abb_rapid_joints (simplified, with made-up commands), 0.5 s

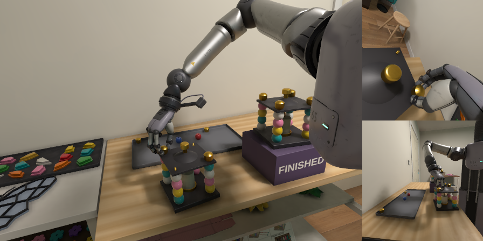R joints 139 59 14 116 131 22 136, 436 -189 952, -1 -1 -100, 56 83 -2, 17, tips 12 24 104, 20 53 105, 5 54 104, -8 36 46. Torso joints 831. Base. Camera 255 316 1239, 22 -91 -36, -98 -20 -9
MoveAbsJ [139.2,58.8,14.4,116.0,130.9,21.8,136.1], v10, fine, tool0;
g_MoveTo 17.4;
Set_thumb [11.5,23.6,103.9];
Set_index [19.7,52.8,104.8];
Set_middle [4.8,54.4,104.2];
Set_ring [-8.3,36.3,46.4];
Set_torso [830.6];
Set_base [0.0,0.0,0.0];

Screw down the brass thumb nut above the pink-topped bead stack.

MoveAbsJ [146.5,45.1,0.6,122.6,133.5,2.5,154.3], v150, fine, tool0;
g_MoveTo 20.9;
Set_thumb [12.0,21.4,103.9];
Set_index [19.8,55.8,104.8];
Set_middle [4.8,57.2,104.5];
Set_ring [-8.3,35.9,46.8];
Set_torso [829.6];
